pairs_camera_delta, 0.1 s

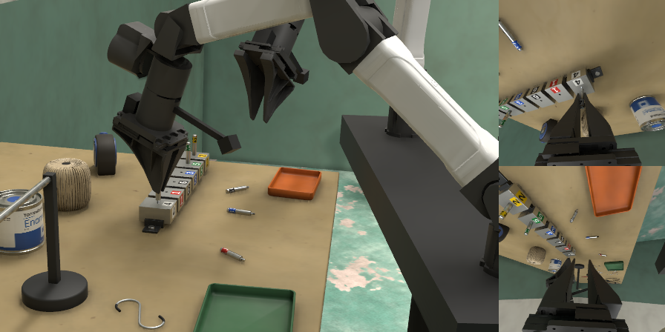R 19 -87 1258, -38 89 -25, 83 21 -51, 24. L -137 29 1139, -33 83 45, -46 27 -85, 8. Camera 461, 4 -95 -32

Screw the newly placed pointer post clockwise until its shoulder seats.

L: position x=-1 y=+0 z=-1 rotation rx=-2.9 ry=+22.9 rz=+9.3 grip=-7
